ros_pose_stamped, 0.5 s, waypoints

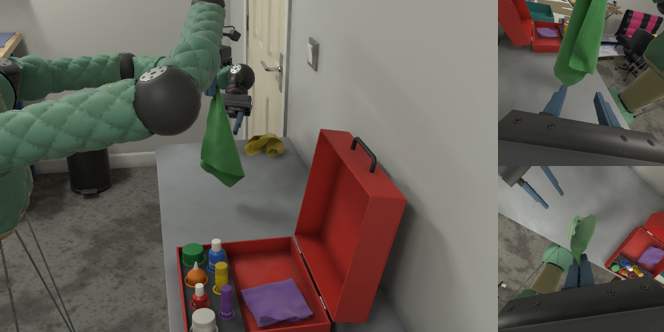R 669 22 352, 0 0 -100, 71 -71 0, 2. L 726 160 183, -35 -80 -50, -92 40 0, 51. Base. Camera 532 -1376 831, 15 88 -45, 99 -17 1
right_pose: {position: {x: 0.6686, y: 0.0221, z: 0.3522}, orientation: {x: 0.924, y: 0.382, z: -0.003, w: 0.002}}
right_gripper: {position: 0.0017}
left_pose: {position: {x: 0.7264, y: 0.1603, z: 0.1833}, orientation: {x: 0.474, y: -0.723, z: 0.275, w: 0.420}}
left_gripper: {position: 0.0509}
base: {forward: 0.0000, left: 0.0000, turn_left: 0.000}

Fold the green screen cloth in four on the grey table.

right_pose: {position: {x: 0.6551, y: 0.0218, z: 0.3520}, orientation: {x: 0.924, y: 0.382, z: -0.003, w: 0.001}}
right_gripper: {position: 0.0003}
left_pose: {position: {x: 0.7535, y: 0.1336, z: 0.1890}, orientation: {x: 0.344, y: -0.794, z: 0.202, w: 0.459}}
base: {forward: -0.0002, left: -0.0003, turn_left: 0.000}
